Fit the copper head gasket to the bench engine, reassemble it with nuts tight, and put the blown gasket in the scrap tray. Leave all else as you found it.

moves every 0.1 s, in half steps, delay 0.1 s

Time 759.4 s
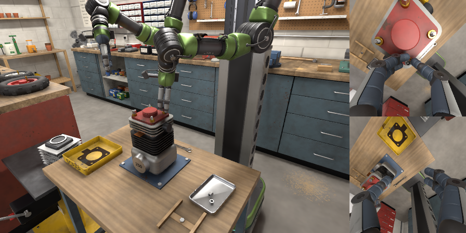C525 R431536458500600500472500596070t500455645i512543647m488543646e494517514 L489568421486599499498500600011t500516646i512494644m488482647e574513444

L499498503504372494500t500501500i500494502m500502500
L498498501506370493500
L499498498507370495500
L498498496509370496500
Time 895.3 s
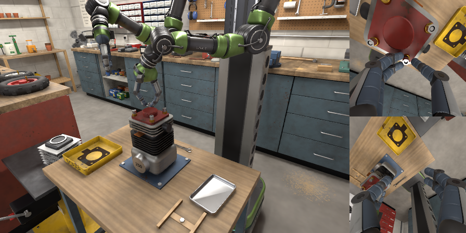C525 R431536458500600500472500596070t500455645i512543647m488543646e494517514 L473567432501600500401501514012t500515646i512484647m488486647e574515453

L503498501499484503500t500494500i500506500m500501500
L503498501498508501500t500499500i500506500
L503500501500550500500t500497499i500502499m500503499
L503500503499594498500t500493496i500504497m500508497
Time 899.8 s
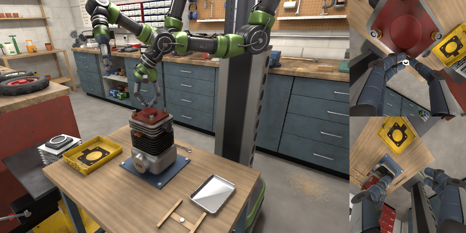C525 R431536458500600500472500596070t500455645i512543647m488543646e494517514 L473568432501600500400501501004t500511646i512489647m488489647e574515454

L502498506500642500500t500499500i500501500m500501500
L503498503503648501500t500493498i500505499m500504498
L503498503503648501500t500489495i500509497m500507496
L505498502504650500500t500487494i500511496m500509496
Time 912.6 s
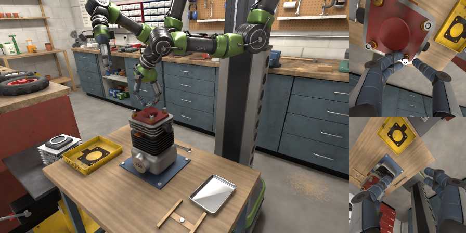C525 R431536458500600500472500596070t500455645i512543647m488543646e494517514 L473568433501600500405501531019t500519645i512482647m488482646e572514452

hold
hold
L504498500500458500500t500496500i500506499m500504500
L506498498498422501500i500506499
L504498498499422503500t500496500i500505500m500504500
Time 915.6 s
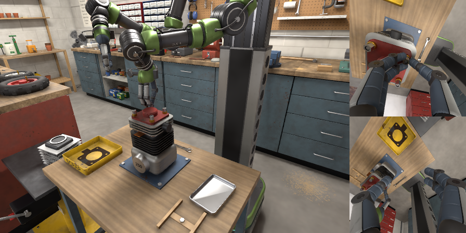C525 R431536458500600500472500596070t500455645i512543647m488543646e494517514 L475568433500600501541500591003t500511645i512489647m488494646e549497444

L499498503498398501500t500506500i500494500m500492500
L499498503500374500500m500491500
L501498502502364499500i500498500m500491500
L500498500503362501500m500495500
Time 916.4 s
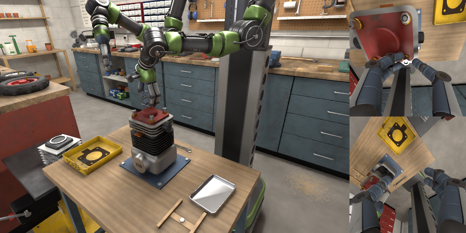C525 R431536458500600500472500596070t500455645i512543647m488543646e494517514 L474568433501600500426501567018t500518645i512484646m488481646e568512449

Li500499500
hold
hold
hold
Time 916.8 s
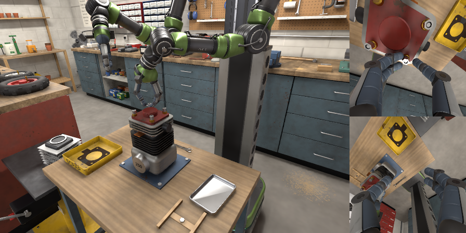C525 R431536458500600500472500596070t500455645i512543647m488543646e494517514 L473568433500600500405500531019t500519646i512483646m488482646e573514452

hold
L504498498499458498500t500494500i500504501m500504501
L505498496499422498500i500504501
L503498497498422501500t500494500i500505500m500504500
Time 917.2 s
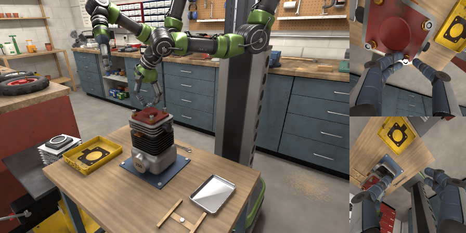C525 R431536458500600500472500596070t500455645i512543647m488543646e494517514 L473568433500600500404500527017t500517646i512483647m488482646e573514453

Lt500494500i500507500m500506500
L503498501499484503500t500494500m500506500
L503498501500508500500t500499500i500506500m500505500
L503500503500550500500i500501499m500506499
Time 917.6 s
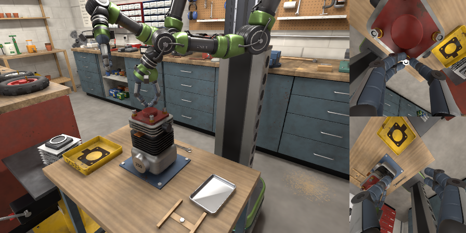C525 R431535458500600500472500596070t500455645i512543647m488543646e494517514 L473568432500600500400500493005t500511646i512489648m488488647e575515455

L503500503499594498500m500507499
L502498504500628500500t500492497i500506498m500503499
L502498506500642500500t500487495i500509497m500503498
L504498505503648501500t500485494i500510496m500505497
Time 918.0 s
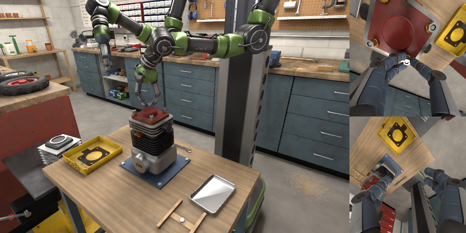C525 R431535458500600500472500596070t500455645i512543647m488543646e494517514 L474568433501600499406502533003t500512646i512490647m488492647e573514452

L506498504503648501500i500511495m500507496
L507498501503648501500t500486493i500513494m500508496
L507498501503648501500i500513495m500507497
L506496500502648499500
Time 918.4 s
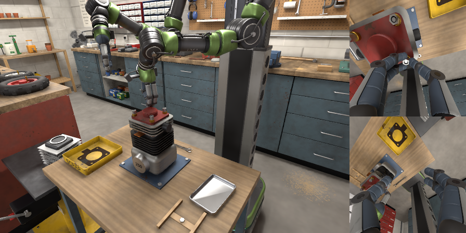C525 R431536458500600500472500596070t500455645i512543647m488543646e494517514 L474568433500600499460501592001t500509646i512491647m488493646e563508447

L506496500501640497500
L506496500501602497500
L504496500501558497500
hold
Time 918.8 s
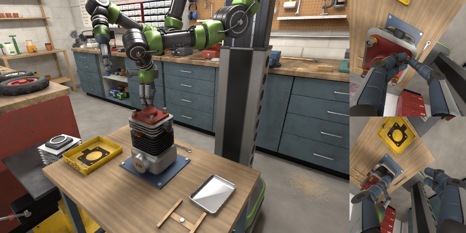C525 R431536458500600500472500596070t500455645i512543647m488543646e494517514 L474568433499600499535501594001t500509646i512491647m488493646e550498444

hold
hold
hold
Lt500490495i500510496m500504498
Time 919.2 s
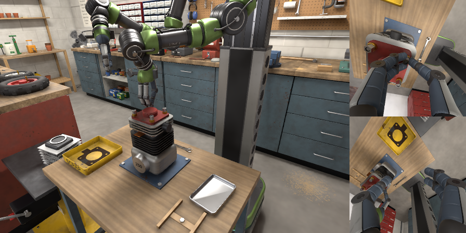C525 R431535458500600500472500596070t500455645i512543647m488543646e494517514 L475568433500600500544500590001t500509645i512490647m488493646e548496444

hold
L502496499t500490496
hold
hold
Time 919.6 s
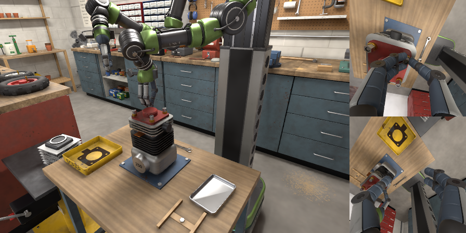C525 R431536458500600500472500596070t500455645i512543647m488543646e494517514 L475568433500600500544500590001t500509646i512491647m488492646e548496444

L502496499500496500500t500492497i500508497m500503499
L502496499500492500500t500497499i500502499m500501500
L502498499500482500500t500501500i500499500m500499500
L500498500500466500500t500502500i500497500m500498500
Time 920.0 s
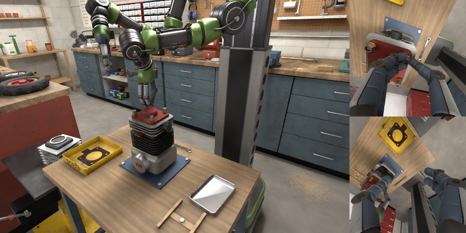C525 R431536458500600500472500596070t500455645i512543647m488543646e494517514 L474568433500600500542500591002t500510646i512491647m488492647e548496444

L500498500501432502500t500503500i500496500m500496500
L499498503501398502500t500504499i500495500m500495500
L501498502501374502500t500507499i500493500m500491500
L502498504501364502500t500506499
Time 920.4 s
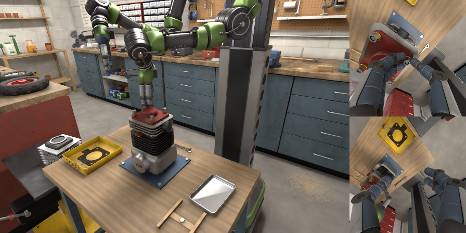C525 R431536458500600500472500596070t500455645i512543647m488543646e494517514 L474568433500600499504501600011t500515646i512486647m488487647e553500444

L501498502501362502500t500503500i500497500m500496500
L500498500501360502500i500499499
L502498499501360502500m500501500
L501500497501368502500
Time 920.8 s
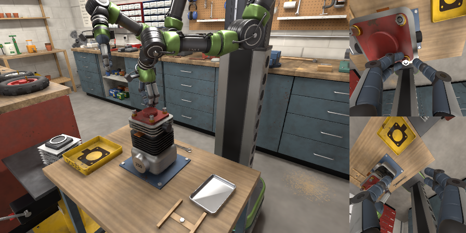C525 R431535458500600500472500596070t500455645i512543647m488543646e494517514 L473568433501600499432501574019t500519646i512484646m488482647e565510448

L500498500501404502500
L500498500
hold
hold
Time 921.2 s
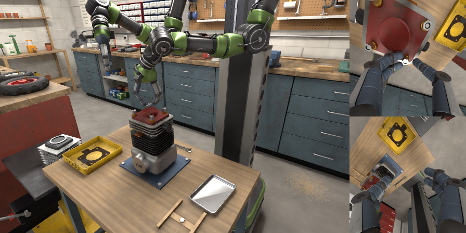C525 R431536458500600500472500596070t500455645i512543647m488543646e494517514 L473568433500600500405500531019t500519646i512482646m488483647e572514452

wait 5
L504500500
hold
hold
L504498498500458500500t500495500i500504500m500505500
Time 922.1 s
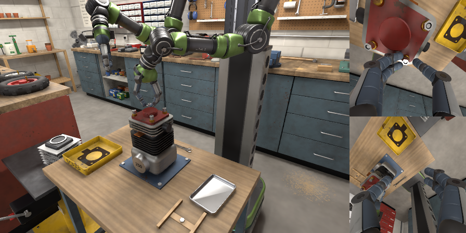C525 R431536458500600500472500596070t500455645i512543647m488543646e494517514 L473568433500600500405500531019t500519646i512482646m488483647e573514452

L506498498500422500500
L504498498501422502500t500495500i500504500m500505500
Lt500495500i500504500m500505500
L503498501499484503500t500495500i500504500m500505500
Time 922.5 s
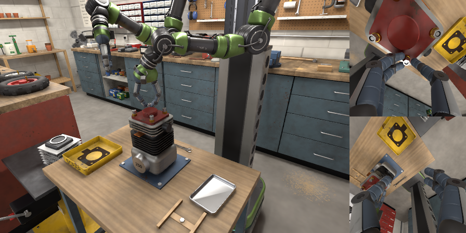C525 R431536458500600500472500596070t500455645i512543647m488543646e494517514 L473568432501600500400501501011t500514646i512486646m488487647e575515454

L503498501498508501500t500495500i500504500m500505500
L503498501500550500500t500499500i500504501m500506500
L503498503499594498500t500498499i500501500m500502499
L503498503500628500500t500493497i500503498m500504498
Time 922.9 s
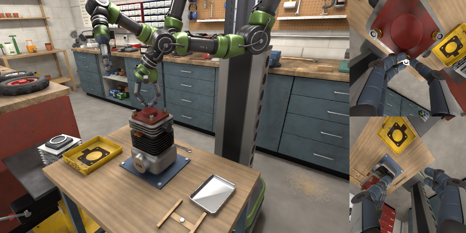C525 R431536458500600500472500596070t500455645i512543647m488543646e494517514 L473568433500600500400500500004t500511646i512489647m488491647e575515454

L502498506501642502500t500487494i500506496m500506496
L504498505503648501500t500485493i500508496m500508496
L506496504503648501500
L507496501503648501500i500508497
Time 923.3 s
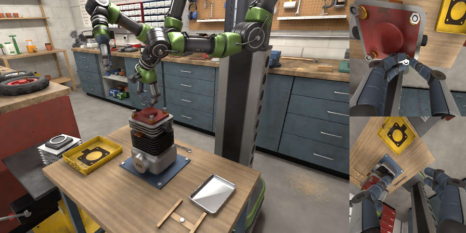C525 R431536458500600500472500596070t500455645i512543647m488543646e494517514 L474568433501600499426501567001t500509645i512490646m488493646e568512450

L507496501503648501500
L506496500502648499500
L506496500502642499500
L506494500502604499500
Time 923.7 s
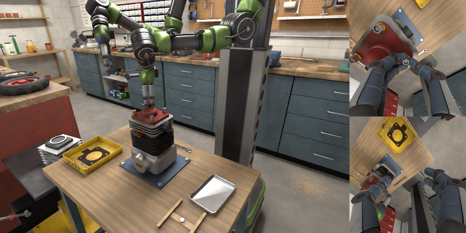C525 R431535458500600500472500596070t500455645i512543647m488543646e494517514 L474568433500600499499501600000t500509645i512490646m488494645e556503445

hold
hold
hold
hold
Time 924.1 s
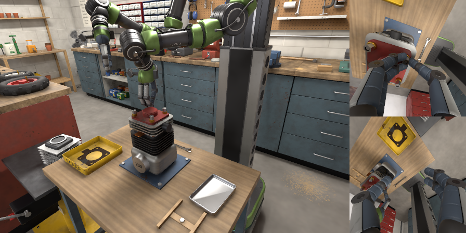C525 R431536458500600500472500596070t500455645i512543647m488543646e494517514 L475568433500600500543500590000t500509645i512490646m488493646e549497444

hold
L502496499
hold
Lt500490496m500506498
L502496499500498500500t500496498i500503499m500502499
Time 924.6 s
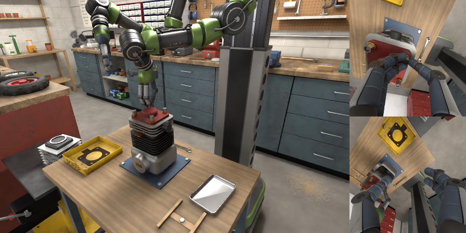C525 R431535458500600500472500596070t500455645i512543647m488543646e494517514 L475568433500600500543500590000t500509645i512490646m488493646e549497444

L502496499500496500500t500501500i500499500m500499500
L502496499500484500500t500502500i500498500m500498500
L503498501500470500500t500502500i500497500m500497500
L501500502500438500500t500503499i500496500m500496500
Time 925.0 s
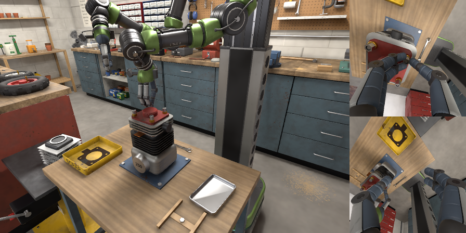C525 R431536458500600500472500596070t500455645i512543647m488543646e494517514 L474568433500600500539500592005t500512646i512489646m488491646e549497444

L501500502500406500500t500507499i500493500m500492500
L499498503500378500500t500506500i500496500m500491500
L501498502500366500500
L501498502501362502500m500498501
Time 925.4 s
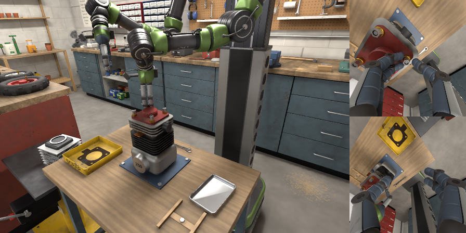C525 R431536458500600500472500596070t500455645i512543647m488543646e494517514 L474568433500600499489501599017t500518645i512483646m488483646e556503444

L503498501501360502500
L502498499501360502500m500501500
L499498498501364502500i500499501
L500498500502396504500i500498501
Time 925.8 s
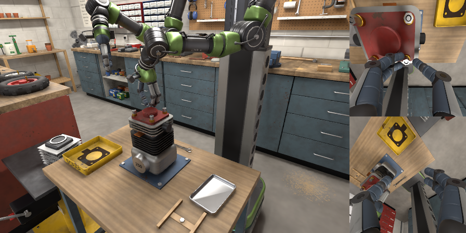C525 R431535458500600500472500596070t500455645i512543647m488543646e494517514 L474568433501600500422501562018t500518645i512484646m488483647e568511449

hold
L503498501499476503500
hold
hold
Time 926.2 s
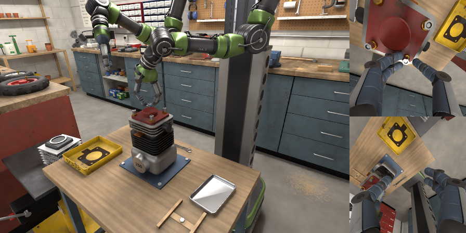C525 R431536458500600500472500596070t500455645i512543647m488543646e494517514 L473568433500600500405500531019t500519645i512483647m488483646e573514452

L503498501500500500500
hold
L503498501500484500500t500496500i500505500m500504500
L504500498500446500500
L503500497500422500500t500495500i500505500m500504500
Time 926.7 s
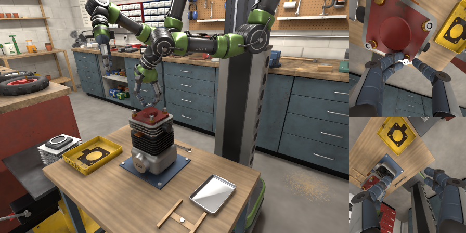C525 R431536458500600500472500596070t500455645i512543647m488543646e494517514 L473568433500600500404500527015t500517645i512485647m488484646e573514453

L504498498501434502500t500495500i500505500m500505500
Lt500496500i500505500
L502498499500490500500t500495500i500505500m500505500
L502498499500518500500t500500501i500500499m500505500
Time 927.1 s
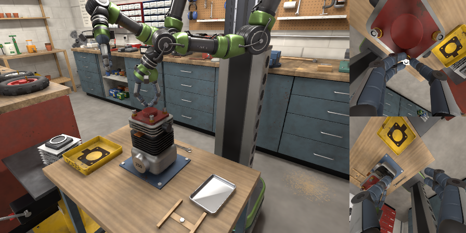C525 R431535458500600500472500596070t500455645i512543647m488543646e494517514 L473568433500600500400500494005t500512645i512489647m488489647e575515455

L503500501499564498500t500501500m500505500
L503498503500606500500t500498499i500502499m500503499
L502498504500634500500t500493497i500506498
L502498504501644502500t500488495i500510497m500505497
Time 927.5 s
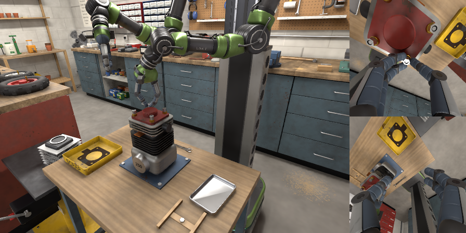C525 R431536458500600500472500596070t500455645i512543647m488543646e494517514 L474568433501600500404501529004t500512646i512489647m488492647e573514453

L504498505501648502500t500485493i500511496m500508496
L506496504503650503500i500511496
L506496504503650501500t500487494
L507496501504650500500
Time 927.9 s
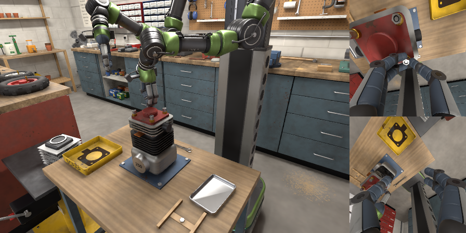C525 R431536458500600500472500596070t500455645i512543647m488543646e494517514 L474568433500600498456502590001t500510645i512490646m488494646e565509448

L506496500502650499500i500511496
L506496500504632498500
L504494500504590498500
Lm500505498
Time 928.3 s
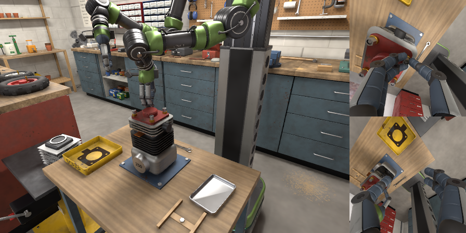C525 R431535458500600500472500596070t500455645i512543647m488543646e494517514 L474568433500600499532501595000t500510645i512490647m488495645e552499444

hold
Li500513494m500503499
hold
Lt500489495i500511495m500502499
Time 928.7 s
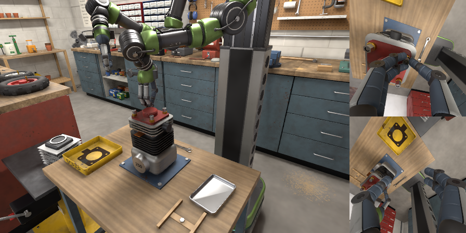C525 R431535458500600500472500596070t500455645i512543647m488543646e494517514 L475568433500600501543499590000t500510645i512489647m488495645e548496443

L502496499498498501500t500495498i500505498m500501499
L502496499498494501500t500501500i500499500m500499500
L502496499498484501500t500502500i500498500m500498500
L500498500500472500500t500503500i500497500m500497500
L499498503500440500500t500503500i500497500m500495500
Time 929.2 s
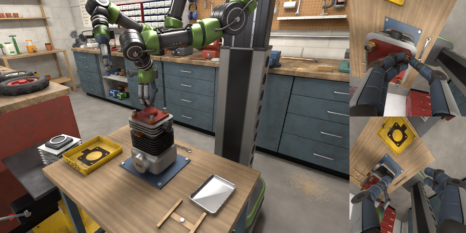C525 R431535458500600500472500596070t500455645i512543647m488543646e494517514 L475568433500600500541500591004t500512645i512488648m488495645e549497444

L499498503500406500500t500507500i500494500m500489501
L499498503500378500500t500505500i500496499m500487501
L499498503501364502500m500487501
L501498502501360502500m500494501
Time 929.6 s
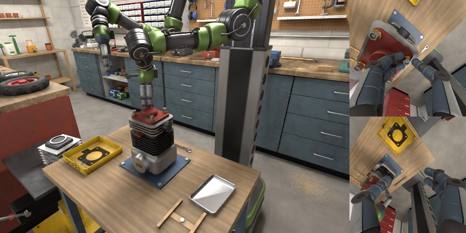C525 R431536458500600500472500596070t500455645i512543647m488543646e494517514 L474568433500600499498501600016t500518645i512483647m488486646e555503444

L500498500501360502500m500500501
L502498499501360502500
L501498497501364502500m500503500
L502498499502396504500
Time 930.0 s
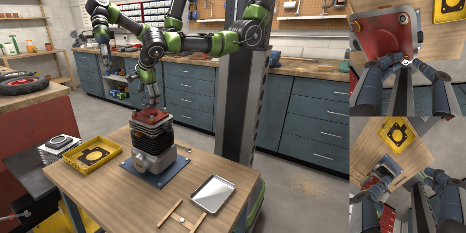C525 R431535458500600500472500596070t500455645i512543647m488543646e494517514 L473568433501600500428501569019t500519645i512483646m488481647e568511449

L500498500502438504500
hold
hold
hold
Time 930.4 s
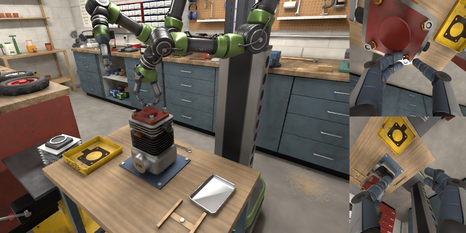C525 R431536458500600500472500596070t500455645i512543647m488543646e494517514 L473568433500600501405500530019t500519645i512482646m488482647e573514452

hold
L503500501498514501500t500495500i500504500m500505500
L503500501498524501500
L503500501500524500500t500495500i500504500m500505500
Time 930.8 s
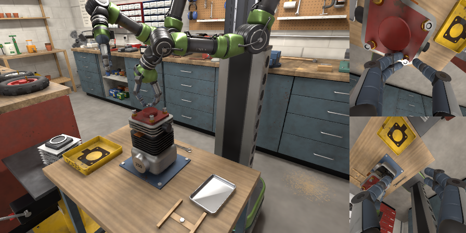C525 R431536458500600500472500596070t500455645i512543647m488543646e494517514 L473568433500600500405500531017t500518645i512483646m488483647e573514452

Lt500495500i500504500m500505500
Lt500495500i500504500m500506500
Lt500495500i500505500m500500499
Lt500495500i500499500m500500499
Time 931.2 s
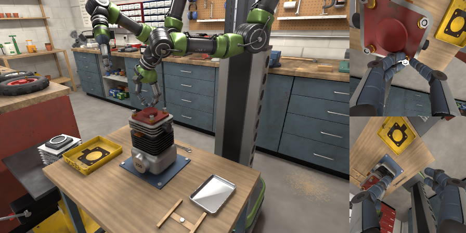C525 R431536458500600500472500596070t500455645i512543647m488543646e494517514 L473568433500600500409500541006t500511645i512488647m488487648e572514452

L503498501500504500500t500497499i500502499m500506498
L503500501500520500500t500492496i500507497m500511497
L505500502498540501500t500488493i500512495m500515494
L505500502498556501500i500511496m500514495
